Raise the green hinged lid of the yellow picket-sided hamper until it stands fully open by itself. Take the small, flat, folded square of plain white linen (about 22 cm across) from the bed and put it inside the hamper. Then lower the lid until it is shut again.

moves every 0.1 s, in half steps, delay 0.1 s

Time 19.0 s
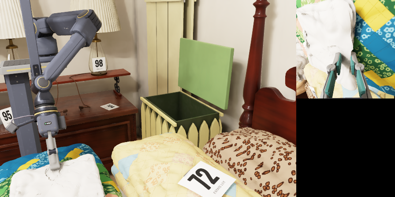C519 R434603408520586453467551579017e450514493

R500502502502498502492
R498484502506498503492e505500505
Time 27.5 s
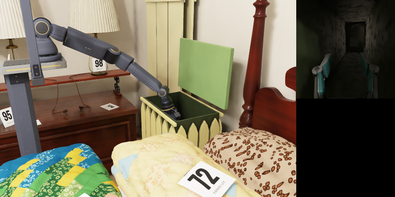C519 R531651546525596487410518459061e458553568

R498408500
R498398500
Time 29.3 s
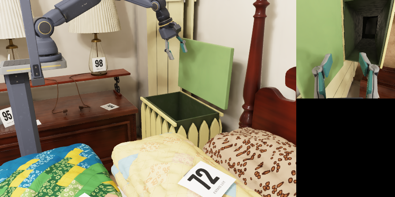C519 R535548551539592508416539462061e448482581

R544412526511498492500e507484473
R563432534513498492500e522506467
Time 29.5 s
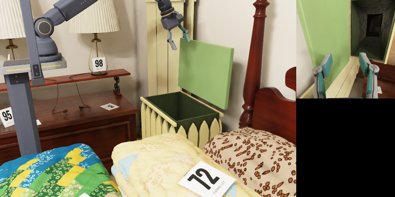C519 R539538553541590512417542463061e448480578

R576458538513498490500
R571494537511498492500
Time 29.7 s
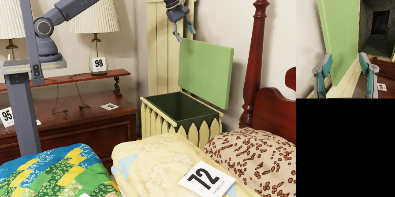C519 R547533557544589516419546465061e452483574

R558524529507498493500
R543542521
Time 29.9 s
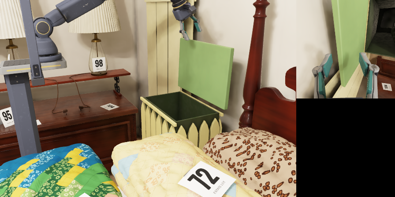C519 R554535561545587519420549465061e456487570

R532548514
R524548511502500500500
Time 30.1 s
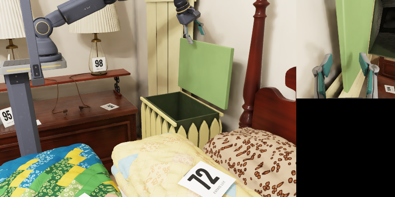C519 R557540562546587519420549465061e459491569

R519540508
R513522504
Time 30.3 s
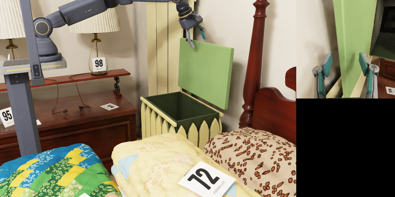C519 R559544563545587520420549466061e460495567

R504508501
hold
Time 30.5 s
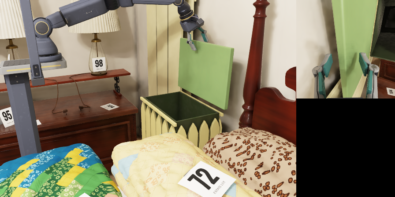C519 R560545563546587520420550466061e461496567

hold
R500500500500500498480
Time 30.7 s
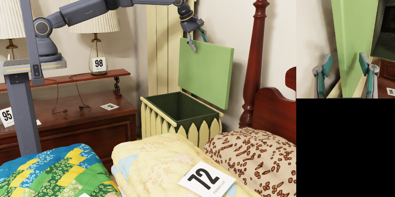C519 R560545563546587520420550466061e461496567

hold
R500500500500500500500
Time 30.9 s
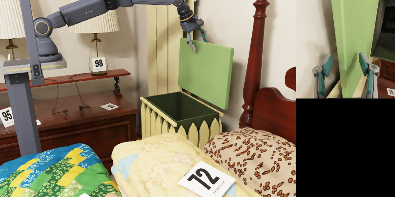C519 R560546564546586520421550466061e460495568

hold
hold
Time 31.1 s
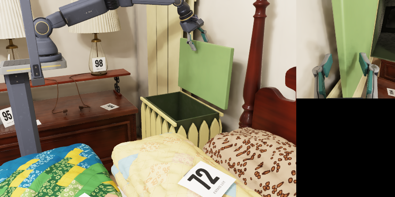C519 R560545564546587520420550466059e461495568

hold
hold
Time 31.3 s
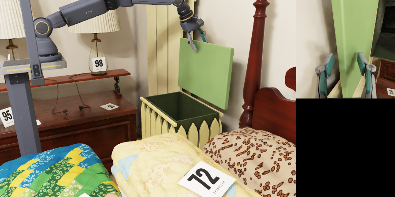C519 R560545563546587520420550466045e461495568

hold
R498498498
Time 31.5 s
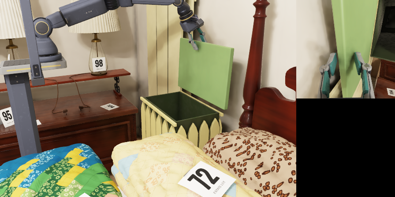C519 R560546563546587520420550466041e461495568

R483498490503500494500
R461502483506500487500e464452545
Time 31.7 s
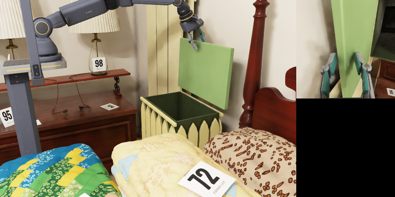C519 R559545562548585521421552467041e459493569

R440508476508500481500e450436547
R427514469509500477500e447428529
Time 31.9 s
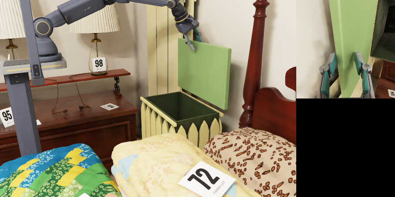C519 R552546560554581523426559468041e454486575

R417526465511500476500e453432508
R412536463511500476500e465448497
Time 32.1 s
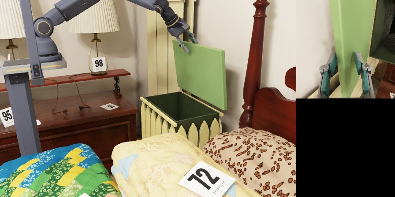C519 R544548556562574527432568471041e448478576

R415546465511500474500e483472492
R421554466511500474500e503500492
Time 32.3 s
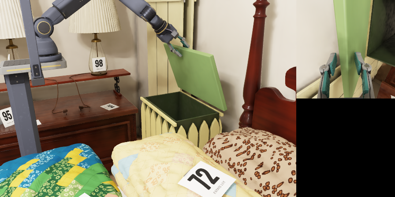C519 R534553553569566530439575475041e446475575

R427560467511498474500e523526491
R431566469510498472500
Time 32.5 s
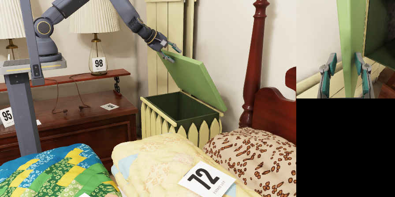C519 R526559549575557532447582478041e448477574

R438572472512500472500
R444576475512500472500
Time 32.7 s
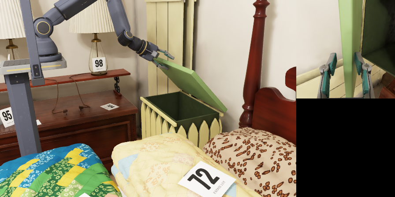C519 R519567546581547535456588482041e454484572

R453582478512500472500
R457586479512498472500e558610436
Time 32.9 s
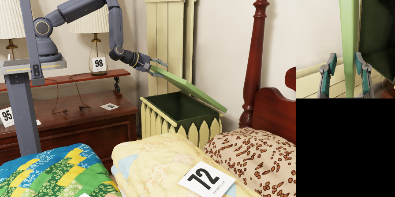C519 R513576544586537536466593486041e460495568

R461586483511498474500e548600409
R466580484511500476500e534590393
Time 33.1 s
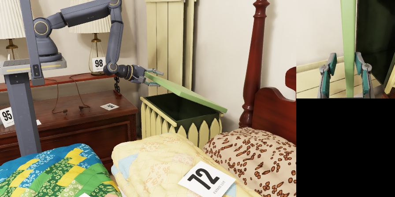C519 R509585542589526538476596489041e466507558

R470568486509500479500e519580399
R472558488508500483500e507572412
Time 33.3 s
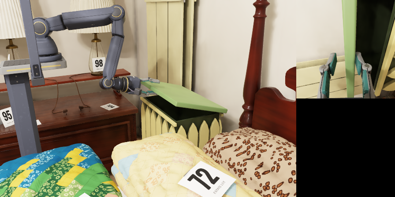C519 R506593540591517538484599493041e468516547

R474548489506500487500e498562428
R477542491505498489500e494556440
